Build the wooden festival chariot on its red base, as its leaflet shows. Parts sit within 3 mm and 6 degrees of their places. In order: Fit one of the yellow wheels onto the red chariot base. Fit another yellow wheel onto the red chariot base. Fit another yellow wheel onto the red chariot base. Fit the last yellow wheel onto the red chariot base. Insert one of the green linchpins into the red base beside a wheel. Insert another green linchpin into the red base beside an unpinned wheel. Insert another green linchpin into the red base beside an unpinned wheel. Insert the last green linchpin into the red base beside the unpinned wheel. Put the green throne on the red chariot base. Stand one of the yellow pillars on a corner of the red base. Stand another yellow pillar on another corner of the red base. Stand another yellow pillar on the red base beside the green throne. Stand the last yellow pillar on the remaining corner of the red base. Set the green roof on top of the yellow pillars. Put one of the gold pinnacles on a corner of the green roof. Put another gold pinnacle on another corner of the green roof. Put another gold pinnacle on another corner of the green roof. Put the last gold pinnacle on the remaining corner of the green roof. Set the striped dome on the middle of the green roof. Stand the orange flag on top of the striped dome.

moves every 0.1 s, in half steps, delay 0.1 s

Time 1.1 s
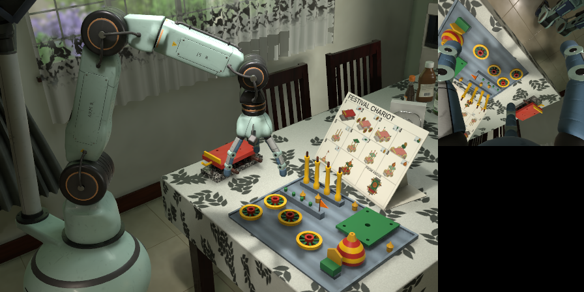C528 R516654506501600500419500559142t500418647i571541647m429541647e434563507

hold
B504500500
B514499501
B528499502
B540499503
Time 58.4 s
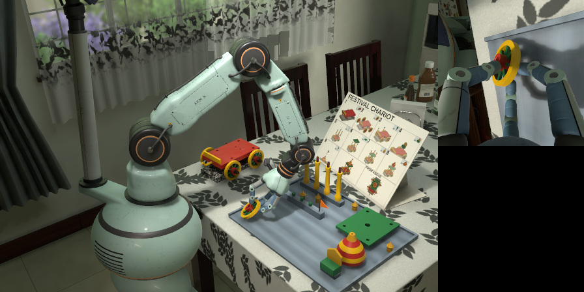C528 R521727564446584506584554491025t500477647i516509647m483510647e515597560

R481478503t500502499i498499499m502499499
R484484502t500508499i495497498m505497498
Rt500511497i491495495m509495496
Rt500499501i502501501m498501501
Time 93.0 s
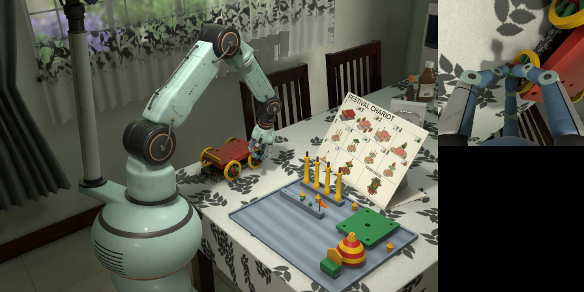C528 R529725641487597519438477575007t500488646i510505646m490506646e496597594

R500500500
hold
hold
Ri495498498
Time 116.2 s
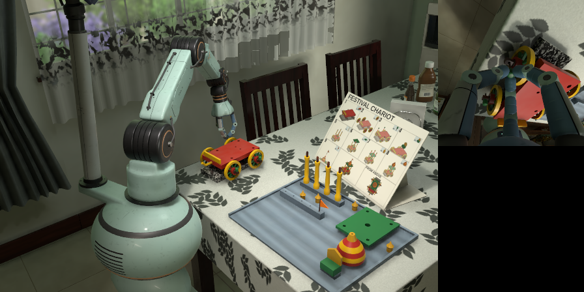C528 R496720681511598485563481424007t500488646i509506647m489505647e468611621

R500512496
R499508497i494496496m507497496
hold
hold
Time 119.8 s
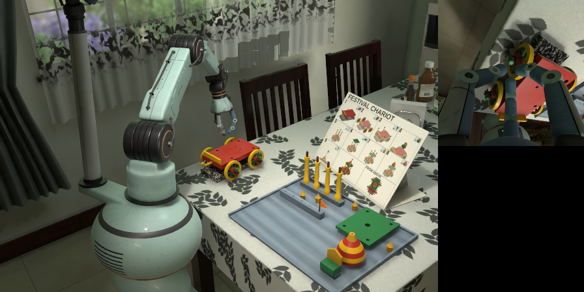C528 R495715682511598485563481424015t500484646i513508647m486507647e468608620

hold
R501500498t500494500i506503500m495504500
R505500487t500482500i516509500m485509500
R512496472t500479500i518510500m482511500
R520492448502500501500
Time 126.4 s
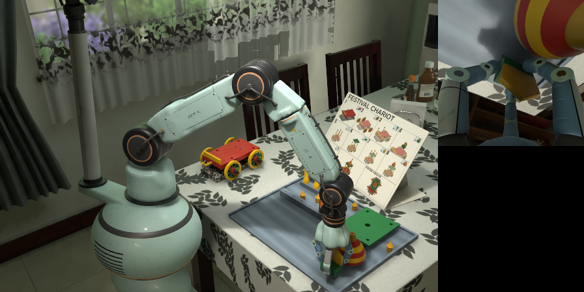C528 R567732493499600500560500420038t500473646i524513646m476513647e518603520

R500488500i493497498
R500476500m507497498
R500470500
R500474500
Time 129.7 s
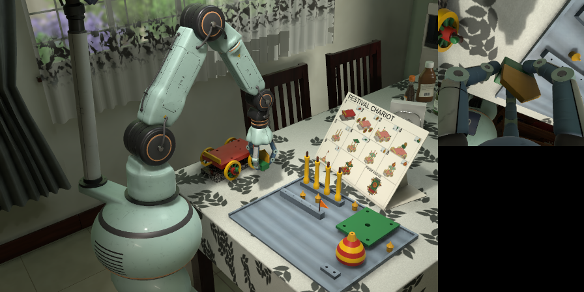C528 R524710610500600501562501421038t500474646i524514646m476514647e483578581

R461492607502498501500
R461492607
R462494606
R462494606
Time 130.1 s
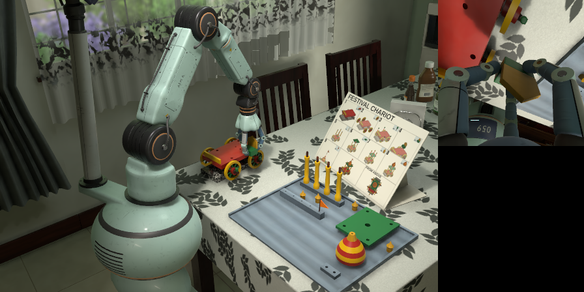C528 R515708634500600501562501422038t500474646i524514646m476514647e478581591

R465496600
R469500589
R476508568
R486520538
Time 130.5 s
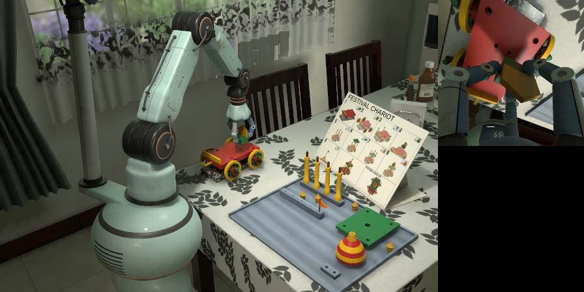C528 R508708654500600501562501422038t500474646i524514646m476514647e476587600

R495526513
R499516502
R500504500503498499500
R500500500
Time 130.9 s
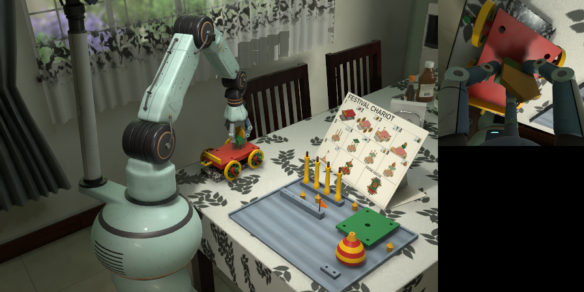C528 R507712658500600502562502422038t500474646i524514646m476514647e476589602

R500500500500500500500
hold
hold
R500510500497500501500
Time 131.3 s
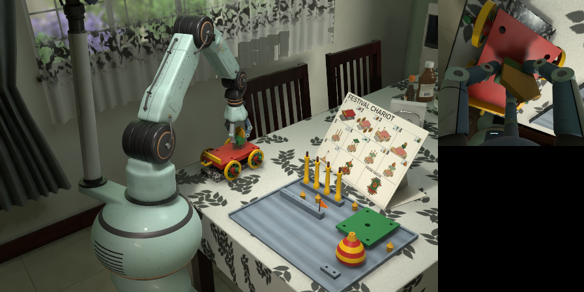C528 R507712658500600502563502422038t500474646i524514646m476514647e476589602

R500522500
R500524500497498501500
R500520500
R500518500
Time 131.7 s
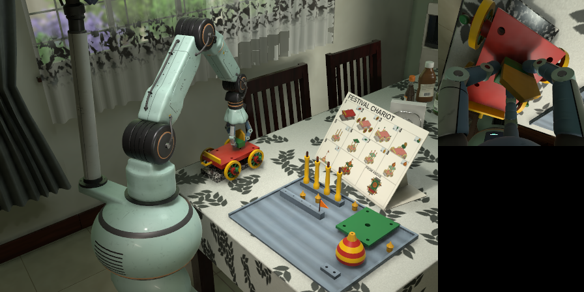C528 R507716658499600500563501423038t500474646i524514646m476514647e478593604

R500512500m509498497
R500506500
hold
hold
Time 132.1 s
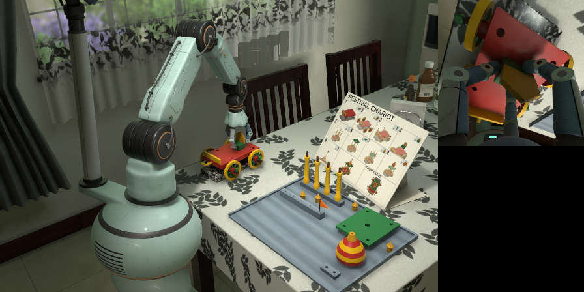C528 R507718658499600500563501423038t500474646i524514646m476514646e478594605

hold
Rt500502500i494498499m506499498
Rt500501500i498499500m502500500
Rt500499500i501501500m499501500
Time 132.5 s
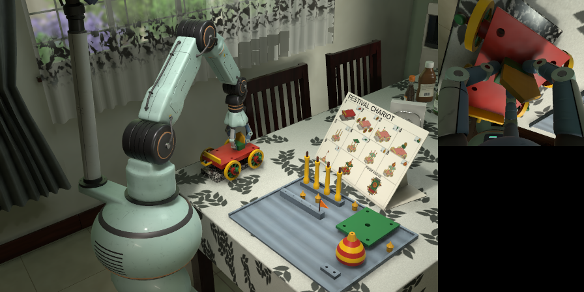C528 R507718658499600500563501423038t500474646i524514646m476514646e478594605

Rt500497500i503502500m497502500
Rt500495500i504503500m496503500
Rt500491500i508505500m492505500
Ri505503500m494503500
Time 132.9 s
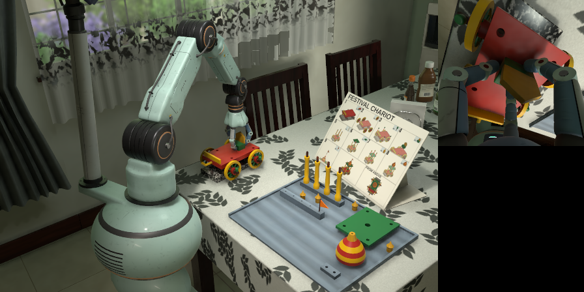C528 R507718658499600500563501423046t500470646i527516646m473516647e478594605

hold
hold
hold
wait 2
R500486500
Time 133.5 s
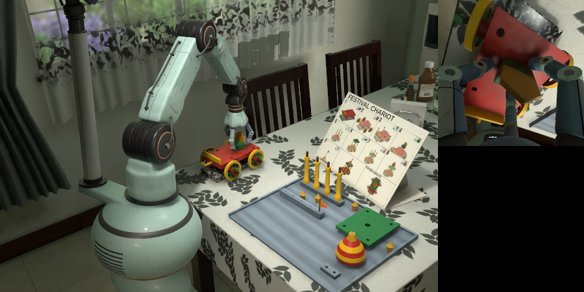C528 R507718658499600500563501423057t500464646i532518646m468518647e478594605

R500470500
R500446500
R500430500
R500440500
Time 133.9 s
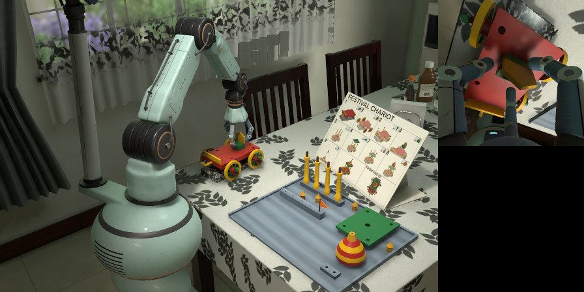C528 R507710658499600500563501423057t500464646i532518646m468518647e476588601

R500462500
R501480503
hold
R500500500
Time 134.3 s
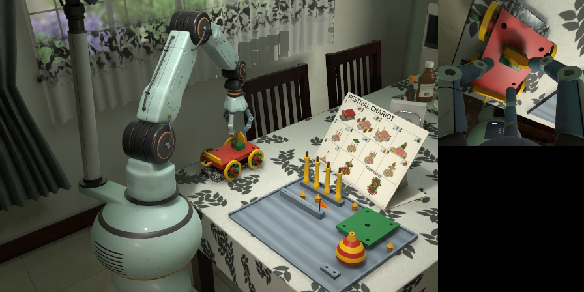C528 R507702658499600500563501423057t500464646i532518646m468518647e474585599

hold
R503500499t500505500i495497500m505497500
R510498491t500511500i490494500m511494500
R521494481500502500500i490494500
R541490465t500508501
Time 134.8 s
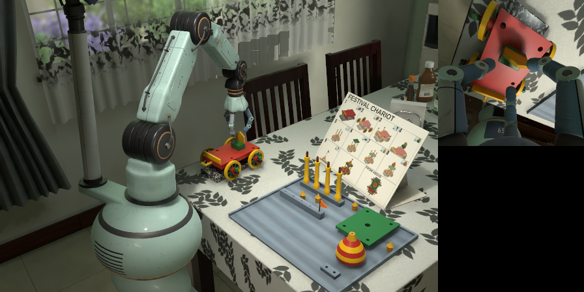C528 R508702657499600500563501423044t500470646i526515647m474515647e475585597

R560486449t500503499i495497498m505497498
R576480437500502500500t500503500i497498500m503498500
R582480433t500502499i497498499m504498499
R570486441t500505499i494497498m507496498
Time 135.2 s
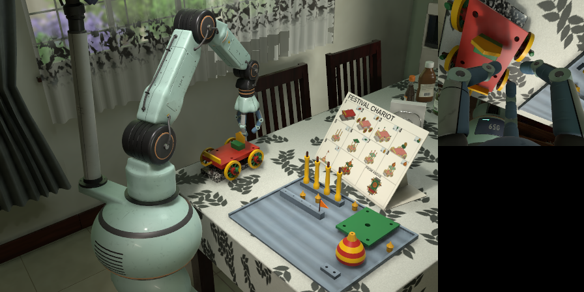C528 R522698645499600501562501422031t500476646i520511646m480512646e481582590

R553490455498502499500t500500501i499500500m501500500
R544492462t500503499i497498499m504498499
R543494466t500499500i501500501m499500500
R549494460t500504499i496498499m504497499
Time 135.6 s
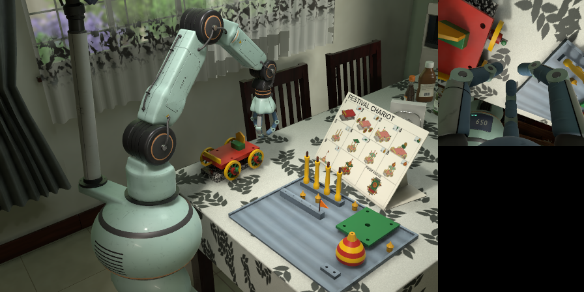C528 R534696635499600500561501421024t500479646i517510645m484510645e485582586

R553494455t500499501i502501501m497502501
R547494459500502500500i502501501
R541496465
R550498458i502501501m498501501
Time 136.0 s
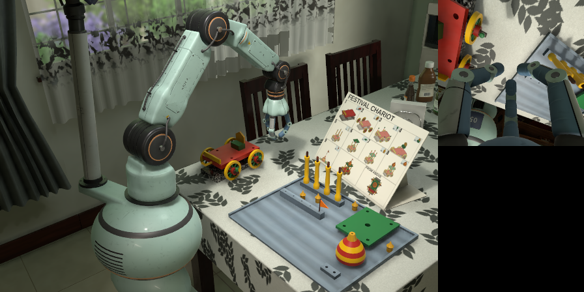C528 R545695626499600500561501421025t500479646i517510646m482510646e489583582

R563498448
R576498438501502498500
R577500435
R568508442498502499500
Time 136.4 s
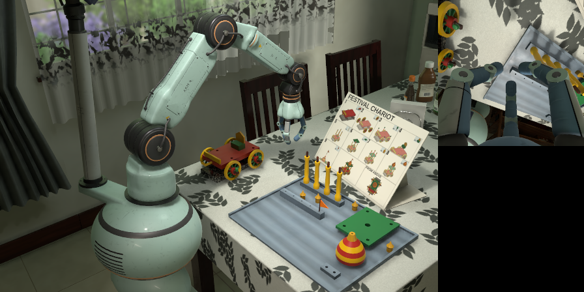C528 R559694614499600501560501420027t500478646i519511646m481511646e497586578

R553516455498502499500
R530522476
R510524491
R501518498
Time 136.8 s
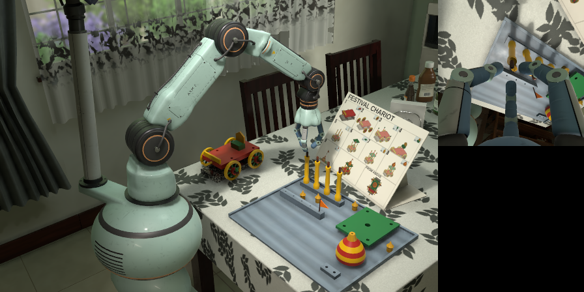C528 R569698606499600500559501419027t500478646i519511646m481511646e502590576

hold
hold
hold
R499508502
R498518504
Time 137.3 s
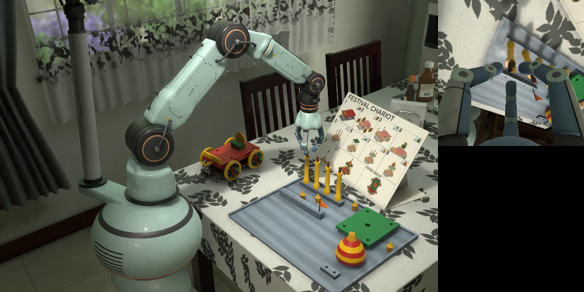C528 R569700606500600500559500419027t500478646i519511646m481511646e503590576

R500532504501500498500
R501542503
R499546502
R500544500
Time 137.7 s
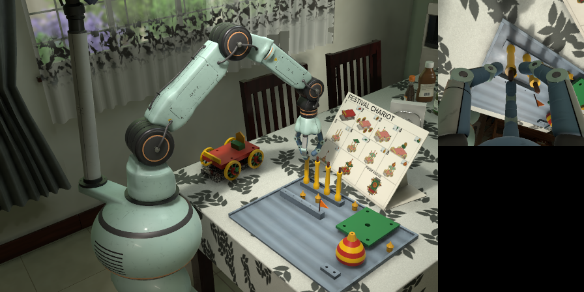C528 R569707606500600500559500419027t500478646i519511646m481511646e505594578

R500534500
R500522500
R498512499
hold
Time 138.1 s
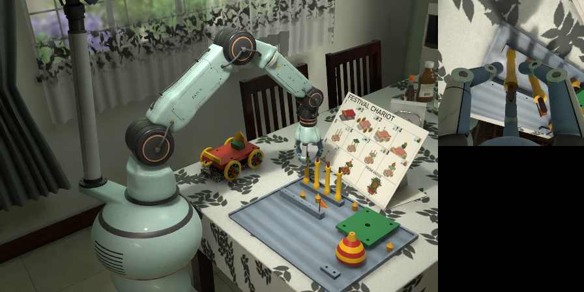C528 R569714606501600500559500419027t500478646i519511646m481511646e507597579

R500500500
hold
Rt500504500i496498500m504498500
hold
Rt500504500m504497500
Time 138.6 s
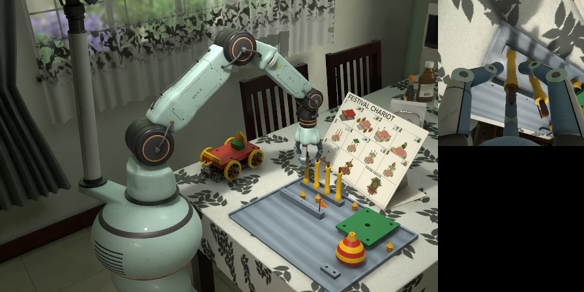C528 R569714606501600500559500419022t500481646i517510646m483510647e507597579

Rt500504500i496498500m504497500
Rt500504500i496498500m504497500
Rt500504500i496498500m504498500
Rt500504500i496497500m505498500
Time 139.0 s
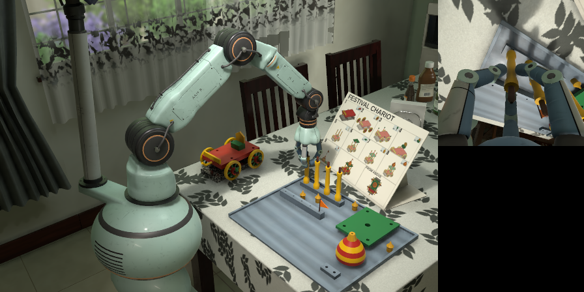C528 R569714606501600500559500419013t500486647i513507647m487507647e507597579

Rt500502500i500499500m501500500
Rt500502498i496497497m505497497
Rt500505497i493496495m508495495
R500500500
R500492500i493497497m506497497
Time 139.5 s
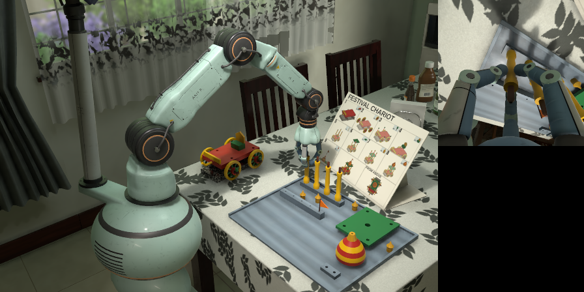C528 R569714606501600500559500419011t500486646i512506646m489506646e507597579

R500482500
R500470500
R500464500
R500470500
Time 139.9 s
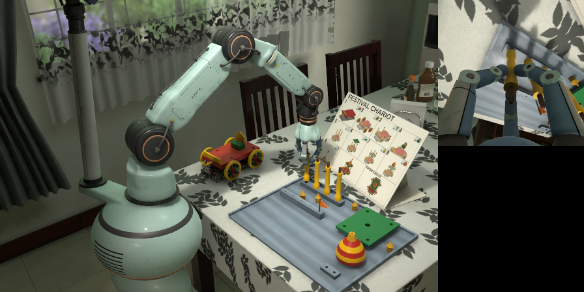C528 R569709606501600500559500419011t500487646i512507646m489506646e505594578

R500478500
R500488500
hold
hold
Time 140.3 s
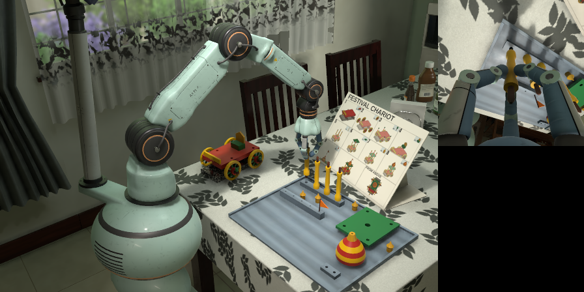C528 R569705606501600500559500419011t500487646i512507646m489506646e504592577

hold
R492498508
R483494521
R467486538
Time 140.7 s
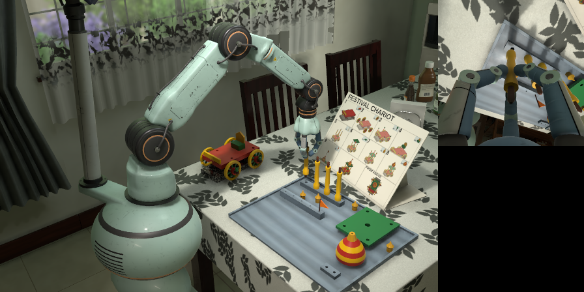C528 R567705608501600500559500420011t500487646i512507646m489506646e503592578

R451478555500498500500
R435474572
R425472581502498501500
R432476574
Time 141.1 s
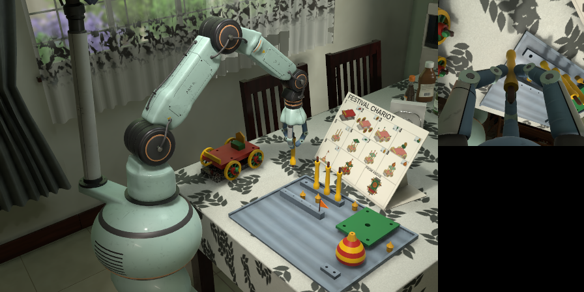C528 R554699623501600501560500420011t500487646i512507646m489506646e494587583

R443480563499498502500
R457488547
R464490539
R460490544
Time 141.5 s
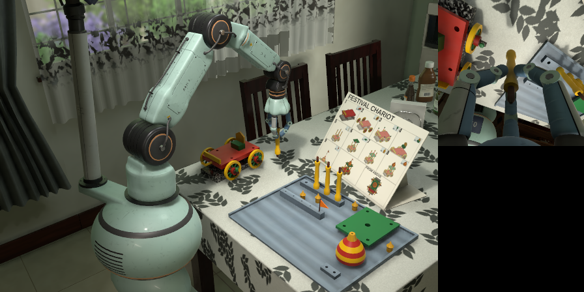C528 R543696635500600500561500421011t500487646i512507646m489506646e489585587

R452486553502498501500
R454488552
R459490546
R463490543
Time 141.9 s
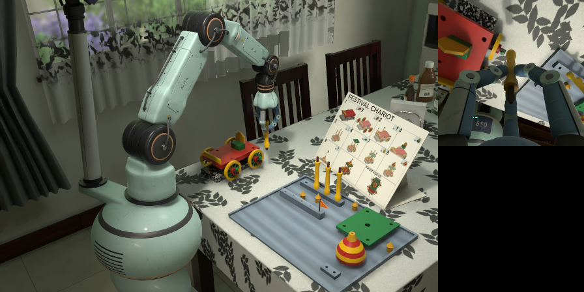C528 R533694645500600501562500421011t500487646i512507646m489506646e484585591

R462490545
R450490557500498500500
R436490571
R431490577500498500500
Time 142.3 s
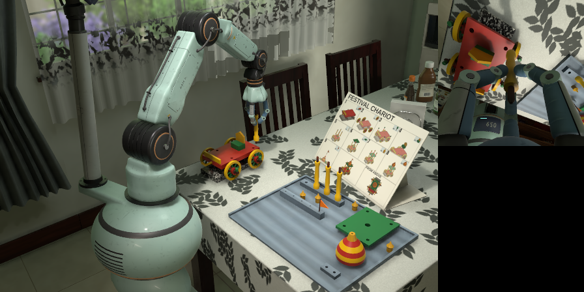C528 R522691658500600501562500422011t500487646i512507646m489506646e479586596

R432492574
R443500563502498501500
R460510544
R477520525
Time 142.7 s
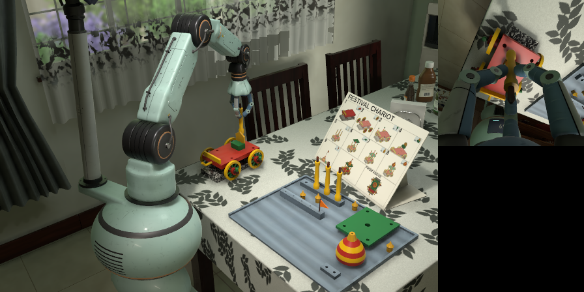C528 R510691671500600501563500423011t500487646i512507646m489506646e474589603

R492524510
R499516502
hold
hold
